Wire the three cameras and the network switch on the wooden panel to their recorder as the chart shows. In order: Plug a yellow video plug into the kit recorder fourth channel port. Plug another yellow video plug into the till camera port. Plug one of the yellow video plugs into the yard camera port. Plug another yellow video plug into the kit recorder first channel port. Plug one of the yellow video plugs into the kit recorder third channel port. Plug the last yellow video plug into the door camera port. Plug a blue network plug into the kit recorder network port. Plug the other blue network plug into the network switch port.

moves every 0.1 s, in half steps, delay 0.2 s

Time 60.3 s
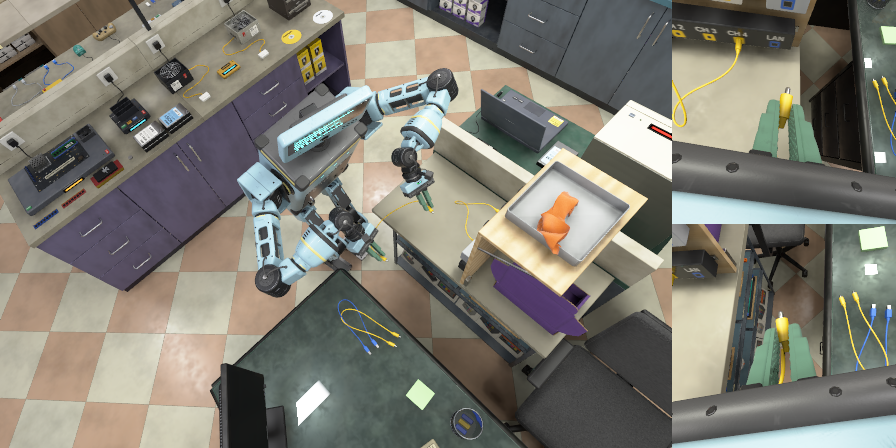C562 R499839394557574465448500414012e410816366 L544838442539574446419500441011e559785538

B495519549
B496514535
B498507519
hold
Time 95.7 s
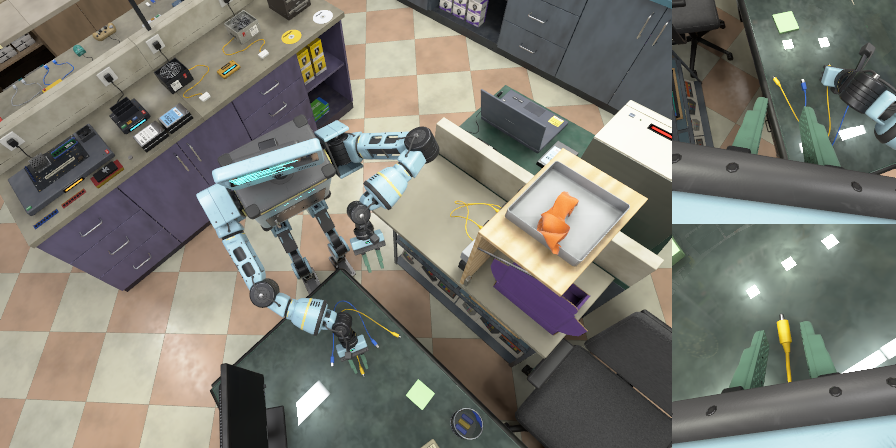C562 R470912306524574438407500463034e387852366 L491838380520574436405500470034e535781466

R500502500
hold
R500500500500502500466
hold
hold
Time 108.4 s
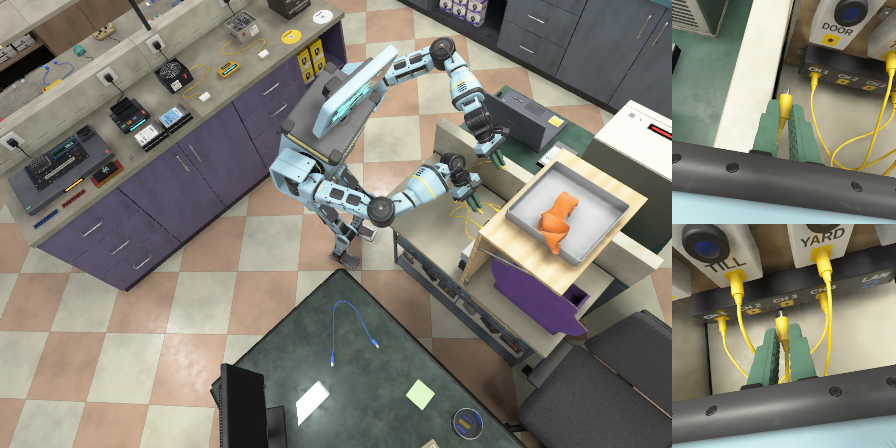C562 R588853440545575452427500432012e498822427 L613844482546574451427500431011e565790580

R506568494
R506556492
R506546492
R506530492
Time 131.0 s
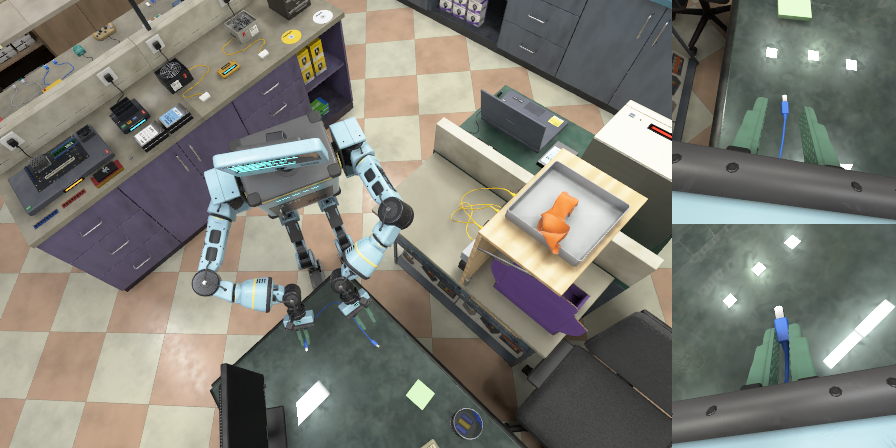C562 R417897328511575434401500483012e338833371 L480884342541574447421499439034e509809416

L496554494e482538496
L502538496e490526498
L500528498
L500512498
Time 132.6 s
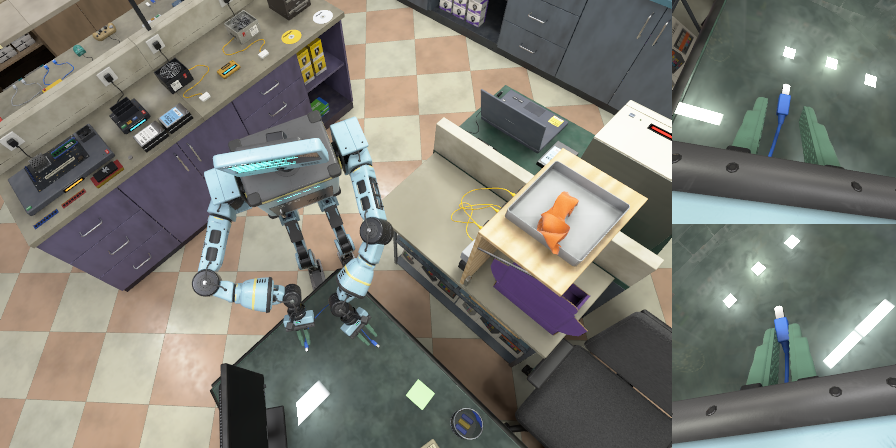C562 R417897328511575434401500483012e338833371 L482910333550575457435500424034e492831412

L500514498
hold
hold
L502500500500500500465
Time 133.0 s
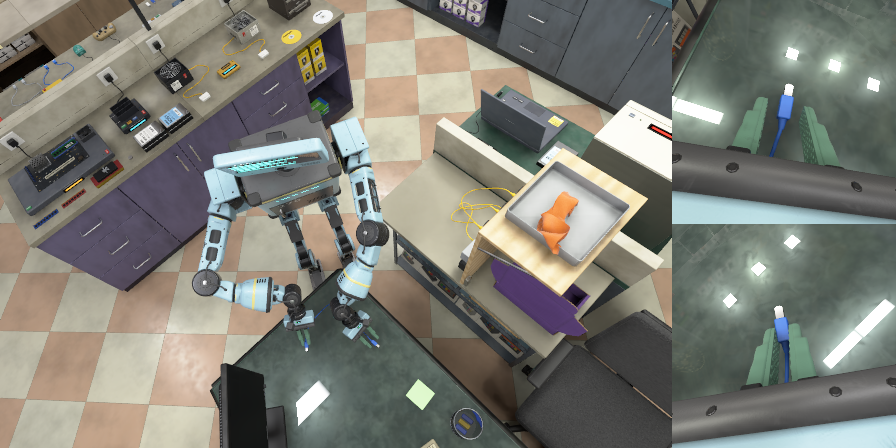C562 R417897328511575434401500483012e338833371 L483915332551575458437500423034e488836413

hold
hold
hold
hold
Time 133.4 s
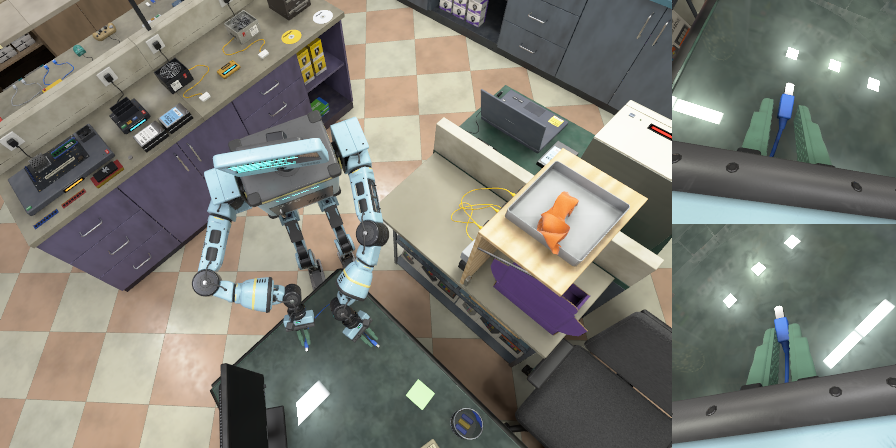C562 R417897328511575434401500483012e338833371 L483915332551575458437500423016e488836413

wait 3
R502488504500498500500 L500488500
R502472508500496500500 L500474502e510474496
R502452514500494500500 L500454504500502500500e524456496
R502436520500492500500 L498440512500506500500e538446499
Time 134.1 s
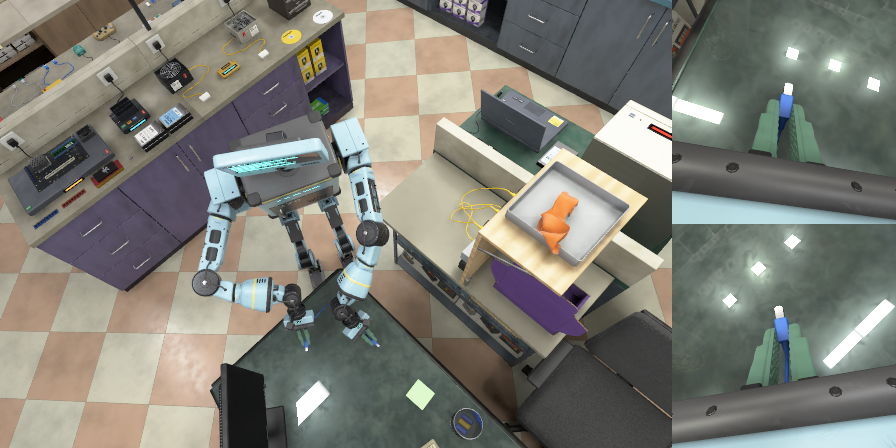C562 R417897329512575434402500482012e338833371 L483914333551575458437500423012e489835413

R504422522500490500500 L500424520500512500500e554434503
R506410524500490500500 L502412528500516500500e564424511
R504410528500490500500 L501410538500518500500e568422519
R504410528500488500500 L499408542500520500500e564420525
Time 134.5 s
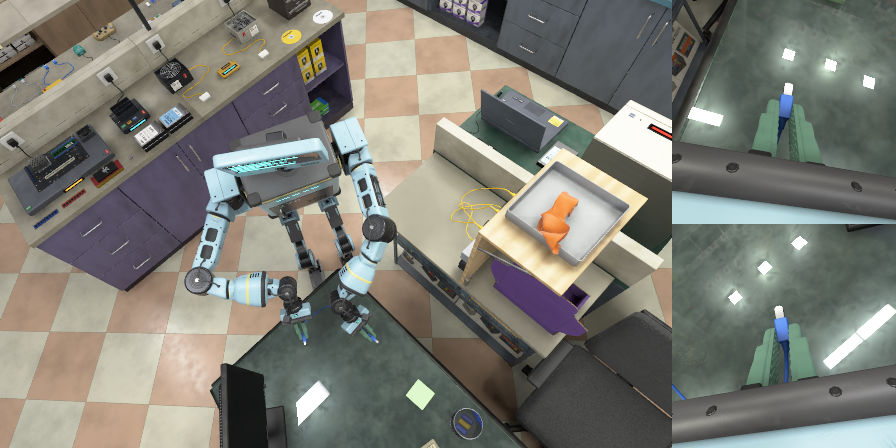C562 R418883333516574435403500477012e334826371 L483901335549574455433500426012e497823412

R504412530500488500500 L499410546502522498500e560424531
R505412534500486500500 L499408544502522498500e555426537
R507416540500484502500 L499410546500524500500e551430541
R507418544500482500500 L499410548500524500500
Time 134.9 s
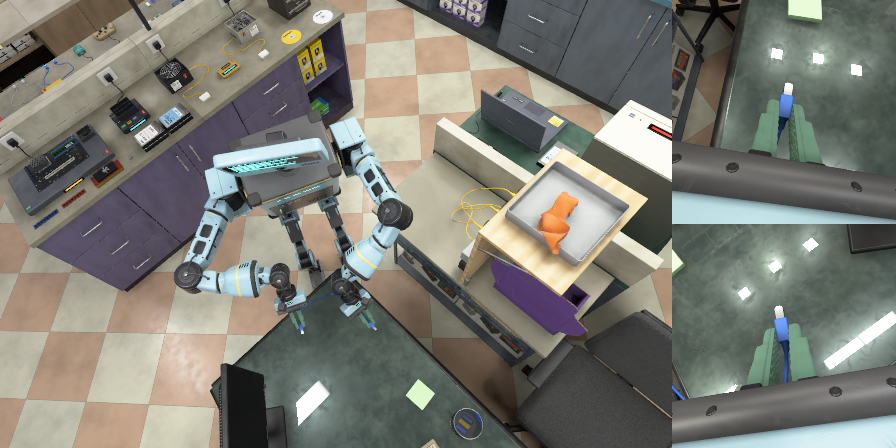C562 R419864339522574436405500468012e330816371 L483881344542574448422500437012e511806418

R505430546500480500500 L499416554502526500500
R505438542500482500500 L497416558502530500500
R504454532500488500500 L499422562500532500500e555448571
R504470522502492500500e494478504 L499428566500532500500e553450577
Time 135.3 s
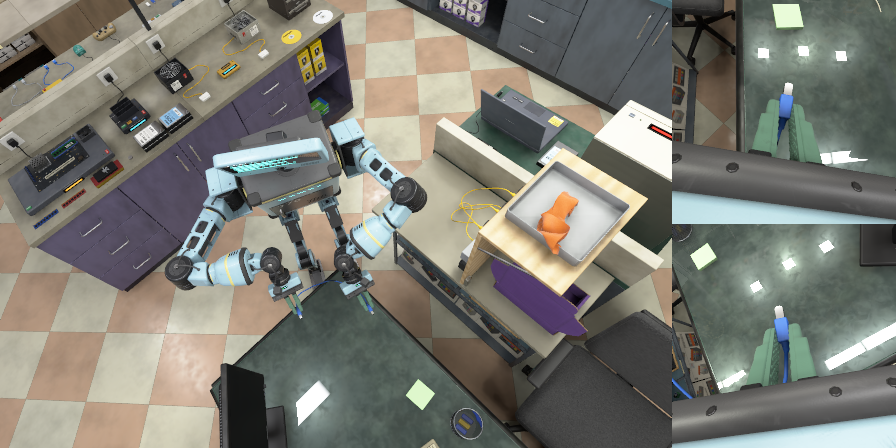C562 R420846349530574440411500455012e327807372 L483862355532574441412500453012e523792428

R502486510502494500500 L499434564502532498500
R502494502500498500500 L497440556502528500500
L499458542500522500500
L500472526500514500500
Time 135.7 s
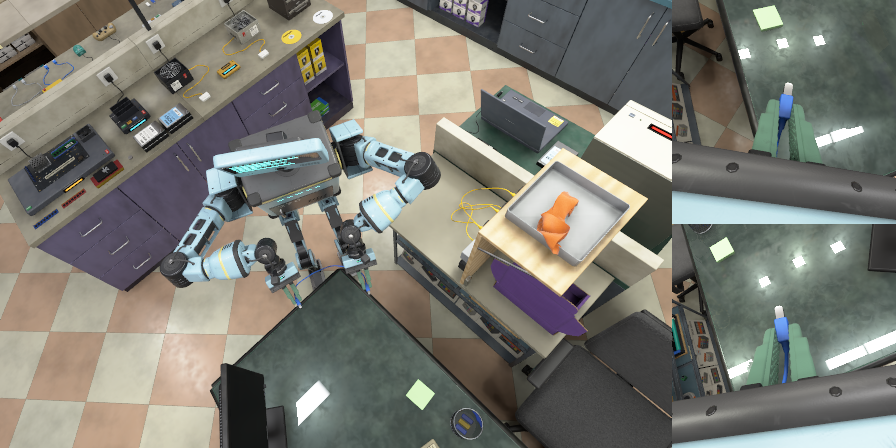C562 R421839354534574443414500449012e326803373 L482846369517574435403500475012e534782444

L500486512
hold
hold
hold
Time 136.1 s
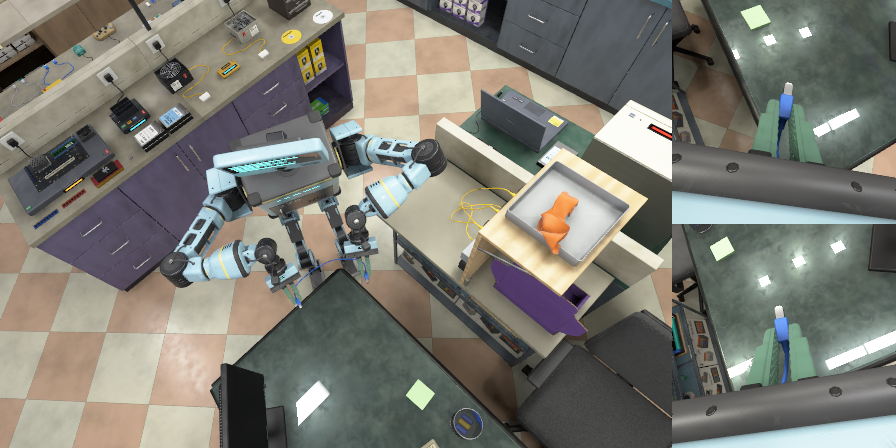C562 R421839354534574443414500449012e326803373 L482839376509574434401500486012e539780452

B500501501
B498504509
B495509523
B491515539
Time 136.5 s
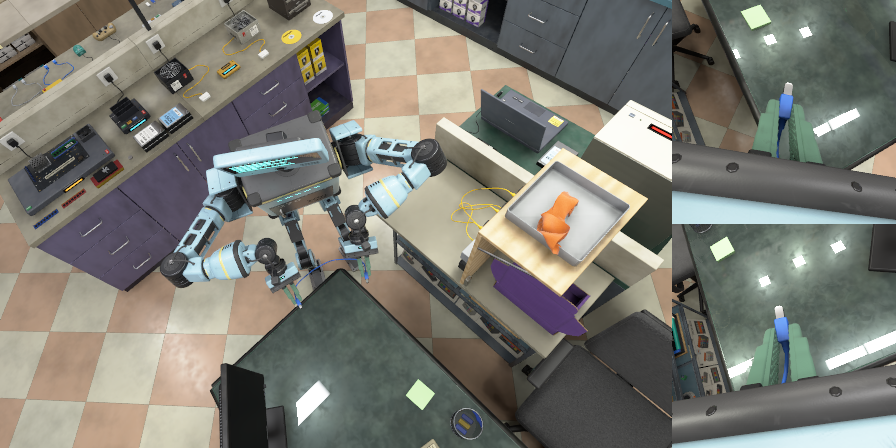C562 R421839354534574443414500449012e326803373 L482839376510574434401500486012e539780452

B488521553
B485526563
B484527568
B484527568
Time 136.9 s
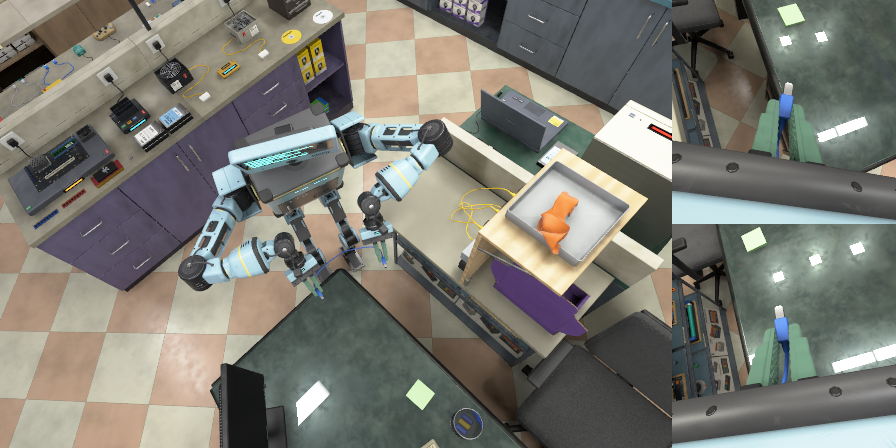C562 R443839363541575448422500438012e343803370 L501839393518574436404500473012e546780472

R496500500 B485526565
B487522557
B490517545
B493512530
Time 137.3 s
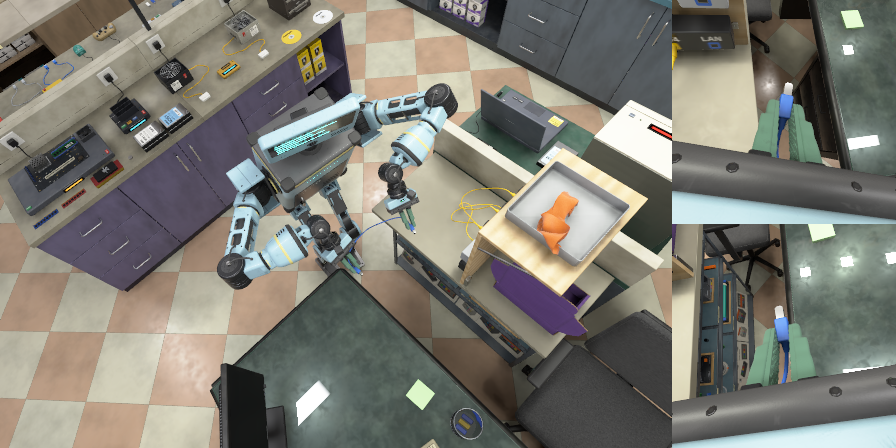C562 R475839383551575457435500424012e377803369 L526839424531574440411500454012e555780511

B497506514
hold
hold
hold
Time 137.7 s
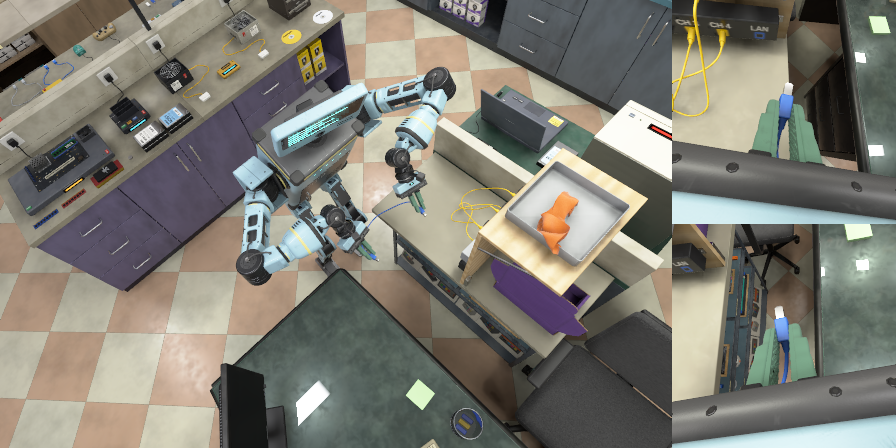C562 R486839393554574461442500419012e392803372 L534839437535574443415500448012e556780530

hold
hold
hold
hold
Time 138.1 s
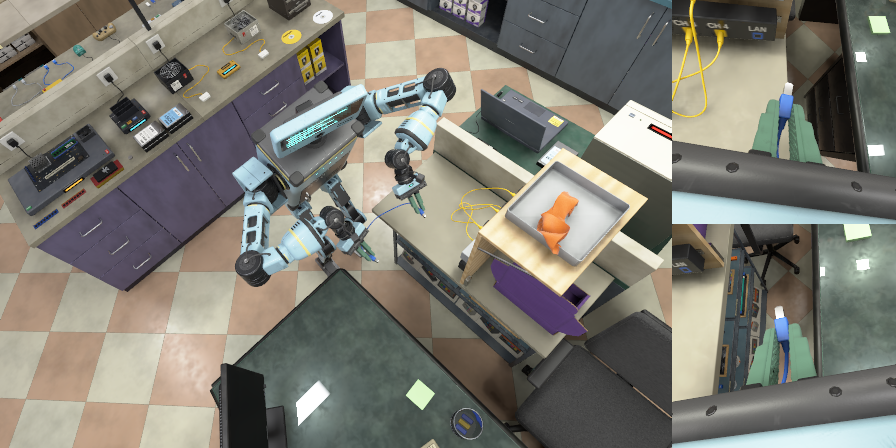C562 R486839392554574461441500419012e392803371 L534839436535574443415500448012e555780529

hold
R510504506506500496500 L510502504504500494500
R522510514512502490500 L522504510508498488500
R538518525520502482500 L536506517516496480500
R553522535528504476500 L550508523522496472500
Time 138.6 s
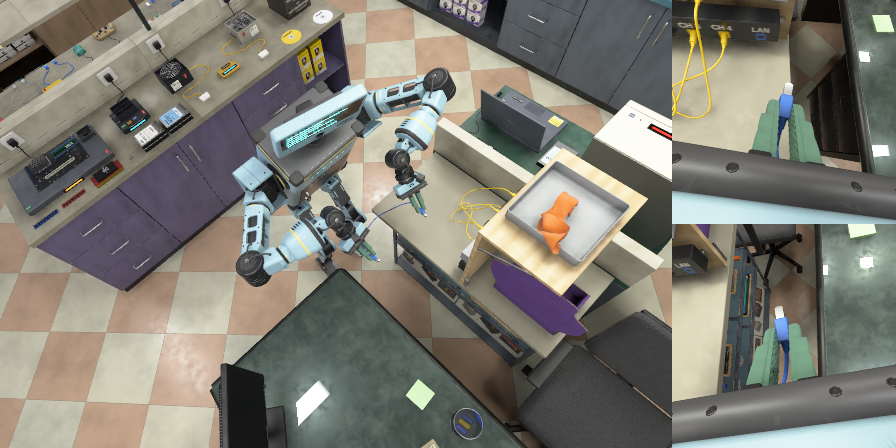C562 R487840393555575463441504419012e392803371 L535840437537574445415504448012e555780529

R565526543534504471500 L562510527527496464500
R571528547539504467500e528554502 L570510531529494460500
R573528549539504465500e528560504 L570508533531494458500e498504482
R571528547539504465500e530570508 L568506533531494458500e504510480
